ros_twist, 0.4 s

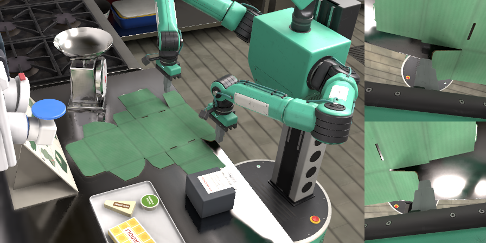R 485 -217 43, 0 0 -100, 1 -100 0, 0. L 482 130 42, -1 0 -100, 2 -100 0, 0. Base. Camera 1344 1169 1115, -45 -66 -60, -85 53 5

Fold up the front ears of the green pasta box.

right_twist: {linear: {x: 0.000, y: 0.006, z: 0.042}, angular: {x: 0.09, y: -0.01, z: -0.01}}
right_gripper: {position: 0.000}
left_twist: {linear: {x: 0.001, y: -0.005, z: 0.041}, angular: {x: -0.08, y: 0.00, z: 0.01}}
left_gripper: {position: 0.000}
cmd_vel: {linear: {x: 0.000, y: 0.000}, angular: {z: 0.000}}
